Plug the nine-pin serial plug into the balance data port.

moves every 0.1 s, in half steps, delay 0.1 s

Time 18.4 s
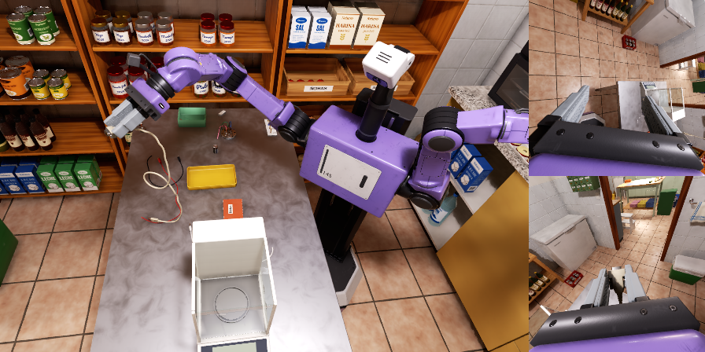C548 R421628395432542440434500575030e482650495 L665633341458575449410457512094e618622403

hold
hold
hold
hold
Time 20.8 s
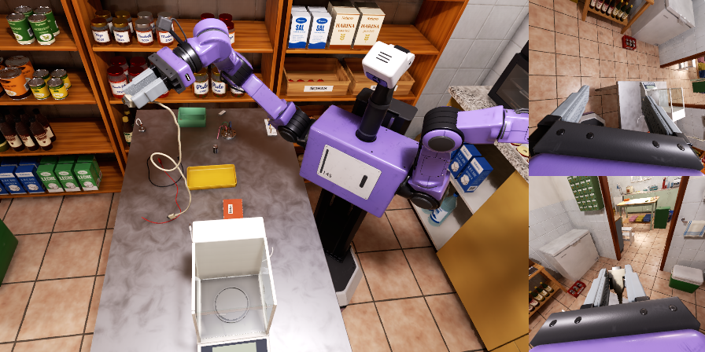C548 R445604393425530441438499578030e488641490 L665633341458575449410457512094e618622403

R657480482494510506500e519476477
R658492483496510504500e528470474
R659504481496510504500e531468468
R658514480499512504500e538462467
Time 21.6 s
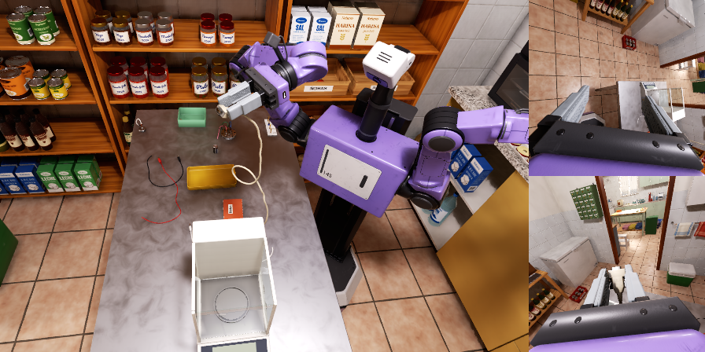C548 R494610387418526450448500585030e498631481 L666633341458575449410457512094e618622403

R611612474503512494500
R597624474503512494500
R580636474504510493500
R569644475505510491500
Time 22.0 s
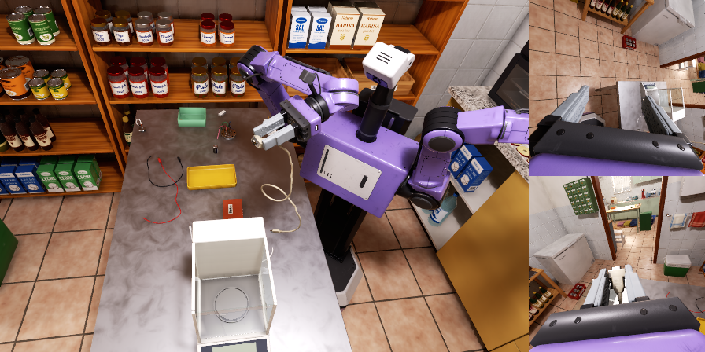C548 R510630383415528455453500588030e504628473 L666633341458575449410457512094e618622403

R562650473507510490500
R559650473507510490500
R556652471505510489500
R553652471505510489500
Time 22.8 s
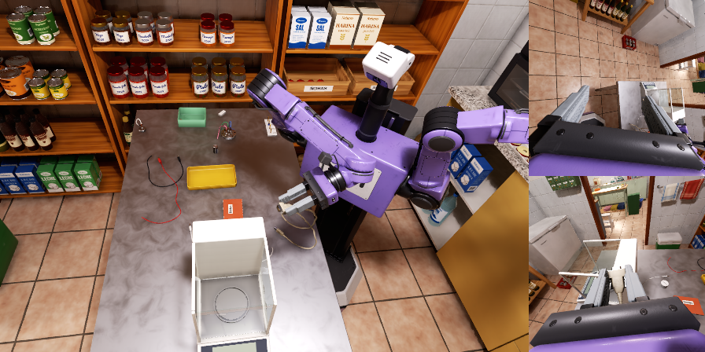C548 R526679372414540468465500594030e512634445 L666633341458575449410457512094e618622403

R533654451504512484500
R530652449504512484500
R526652444504512484500
R523652442505512483500
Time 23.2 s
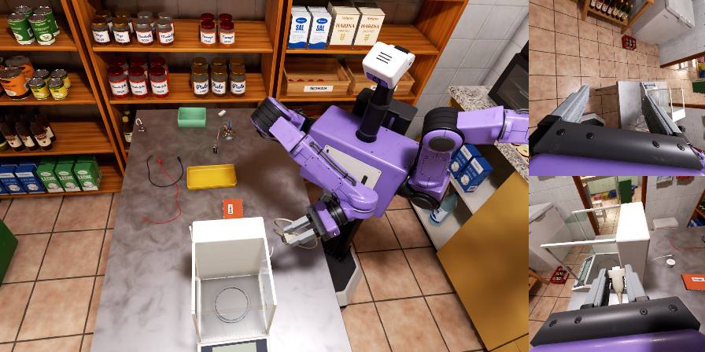C548 R531704364416548476472500596030e516647429 L665633341458575449410457512094e618622403

R519650437504512482500
R516650437504512482500
R514648436504512482500
R513646438504512482500
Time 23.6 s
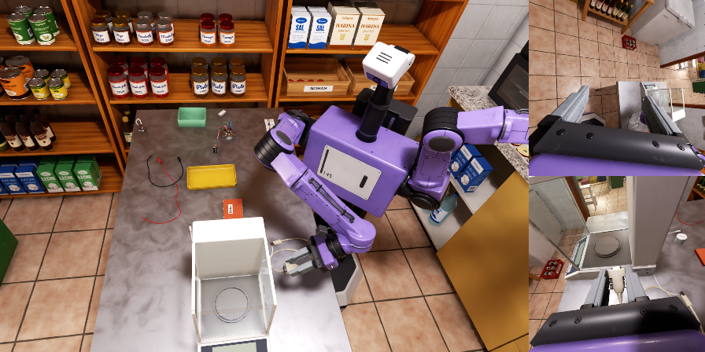C548 R534725355419556483479499598030e519665417 L665633341458575449410457512094e618622403

R510636440503512483500
R505624446501510484500
R486598456500508489500
R470572465500504492500
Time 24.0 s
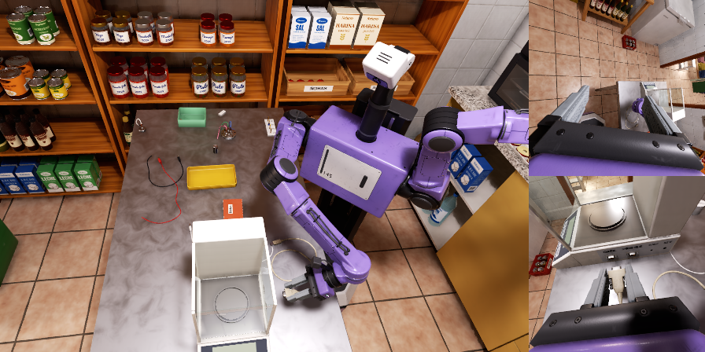C548 R534747346423563490486499599030e525683411 L666633341458575449410457512094e618622403

R459542477
R459522488
R470508493499500499500
hold
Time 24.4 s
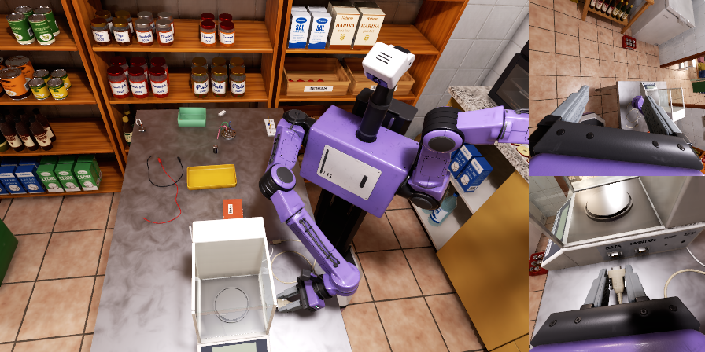C548 R529751343424564490486500599030e523688412 L665633341458575449410457512094e618622403

hold
hold
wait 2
R496500501
R490502502500500497500
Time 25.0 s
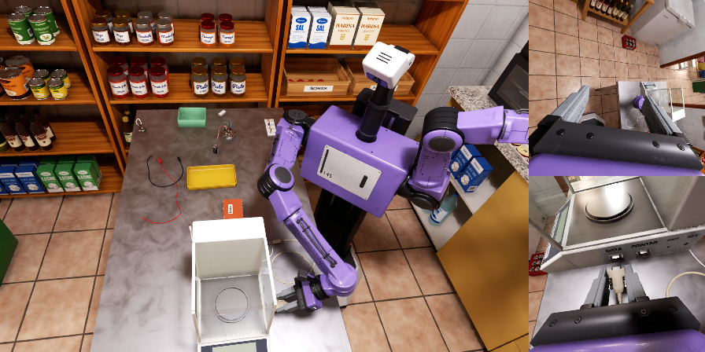C548 R528751343424564490487500599030e522688412 L665633341458575449410457512094e618622403

R484502502
R482502499
R480502498
R480500498
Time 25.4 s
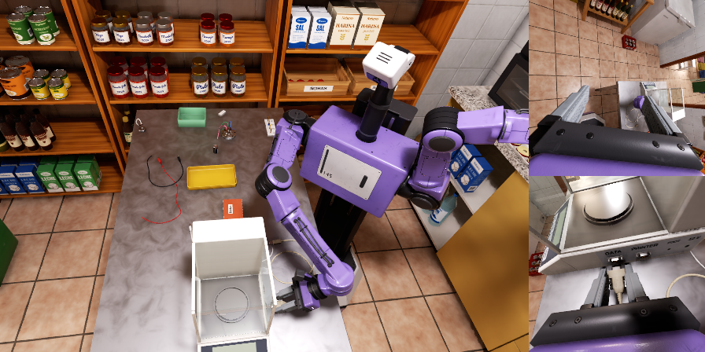C548 R526752343425565490487500599030e520688413 L665633341458575449410457512094e618622403

R480500498
R483498497
R484498499
R483500497
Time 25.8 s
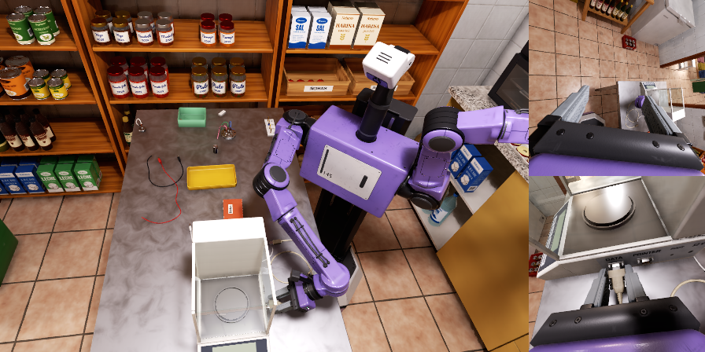C548 R523752343425565490486500599030e518688413 L666633341458575449410457512094e618622403

R480500498
R477500498
R476500496
R473500496
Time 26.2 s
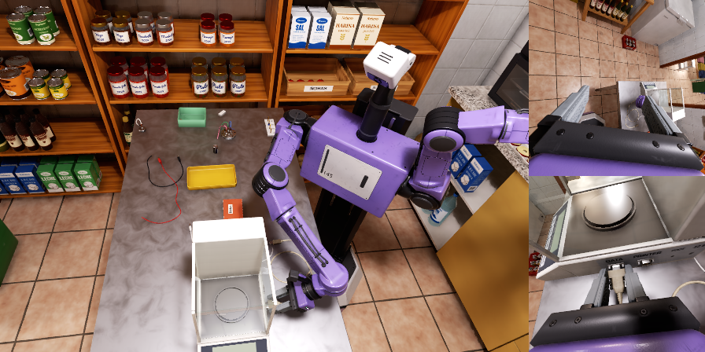C548 R523752343426566490486500599030e517688413 L666633342458575449410457512094e618622404

R473500496 L493500499
R470500496
hold
hold
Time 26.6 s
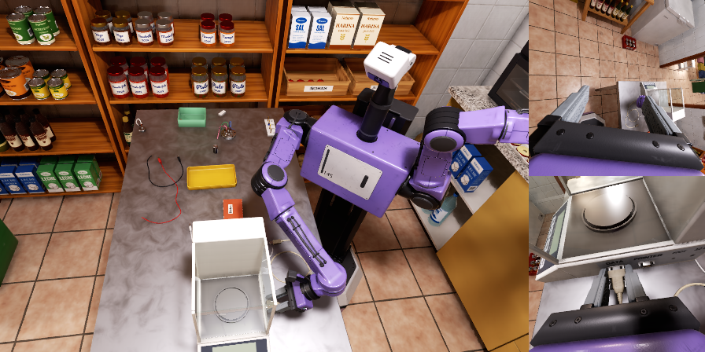C548 R522752343426567490486500599030e517689414 L666633341458575449410457512094e618622403

hold
hold
R484500499
R494500500
R499500501
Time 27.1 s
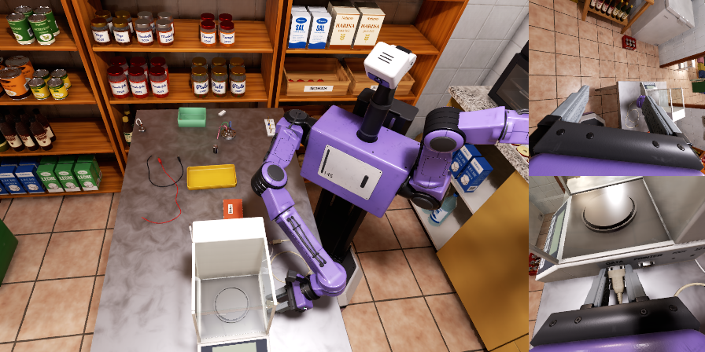C548 R522752343426567490486500599030e517688414 L666633341458575449410457512094e618622403

R504500501 L496498501
R504500501
hold
R504500501 L503498503
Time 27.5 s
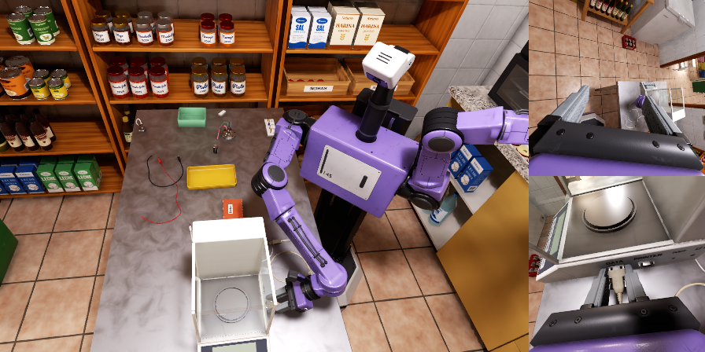C548 R522752343425565490486500599030e518688413 L665633341458575449410457512094e618622403

hold
hold
L501500501
R503500500500500500522
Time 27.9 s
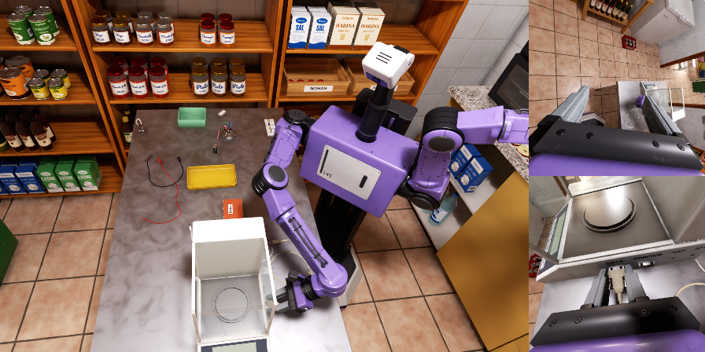C548 R522752343425565490487500599030e518688413 L665633341458575449410457512094e618622403

R501500501
R500500500 L500500500
R496500501
R499494501500500497509
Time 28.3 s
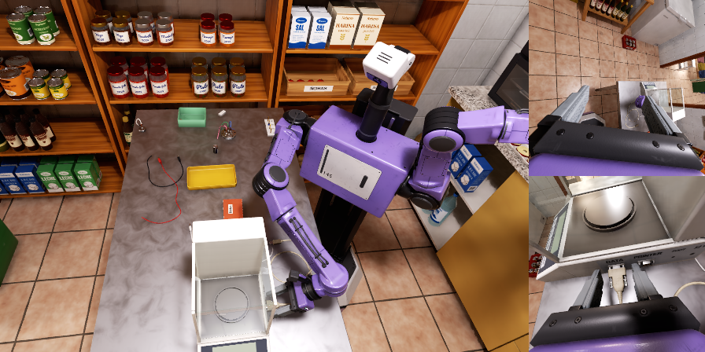C548 R522752342425565490486500599052e518688413 L666633341458575449410457512094e618622403

R504482501 L497500500
R517464503500500500513
R531444505
R544432506500500500514
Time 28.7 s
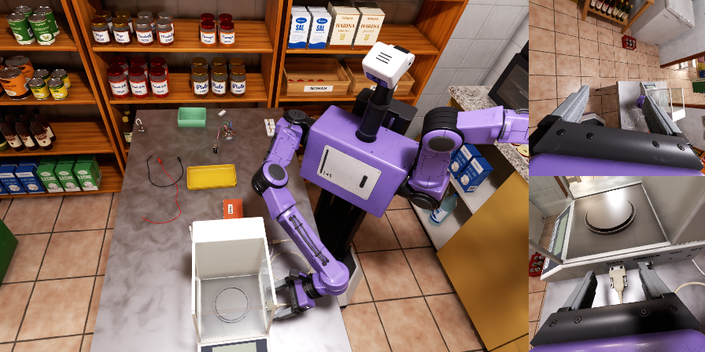C548 R525746343425565489486500599087e518685413 L665633341458575449410457512094e618622403

R552426506
R552434506500500500506
R545448508
R531466505
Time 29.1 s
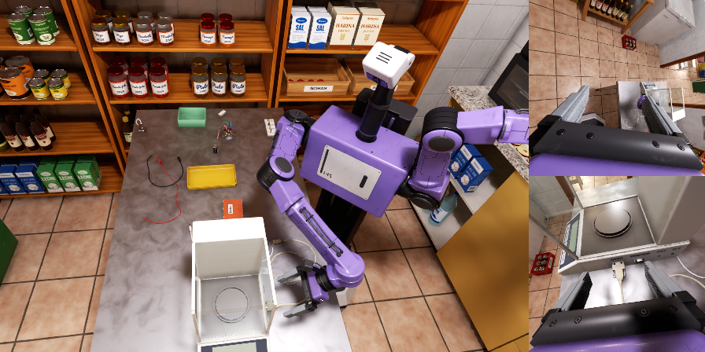C548 R533736344425565489486500599094e522678413 L666633341458575449410457512094e618622403

R517482503
hold
hold
hold
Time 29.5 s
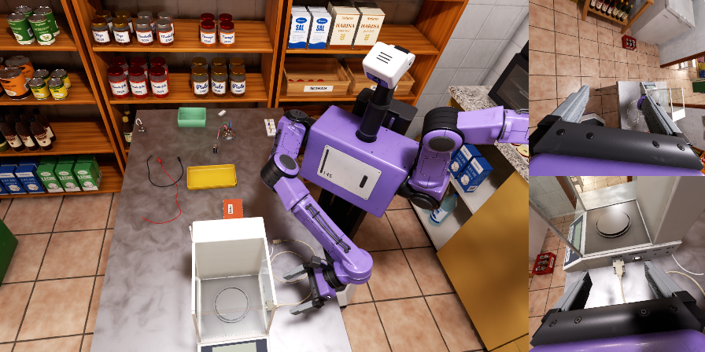C548 R534734344425565489486500599094e524677413 L665633341458575449410457512094e618622403

hold
hold
hold
hold
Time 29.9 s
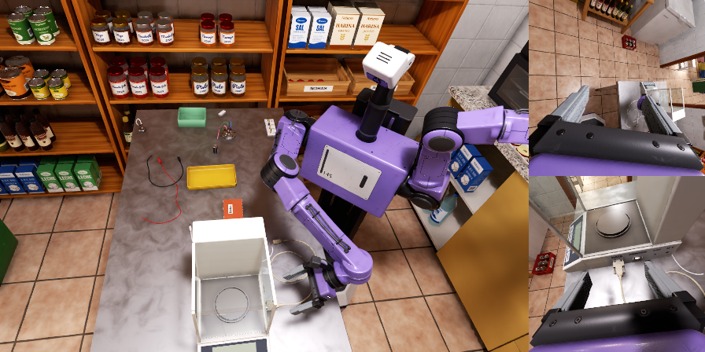C548 R534734344425565489486500599094e524677413 L665633341458575449410457512094e618622403

hold
hold
hold
hold
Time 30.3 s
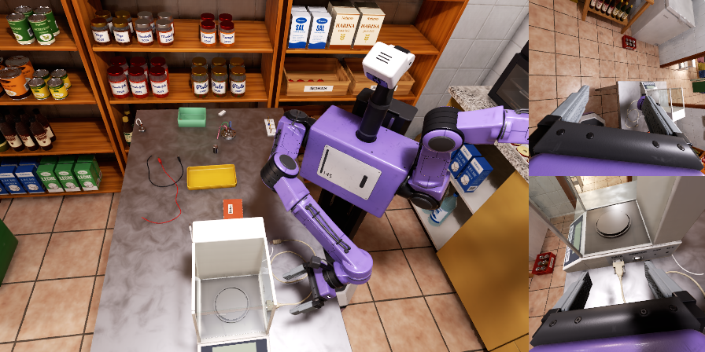C548 R534734344425565489486500599094e524677412 L665633341458575449410457512094e618622403

done
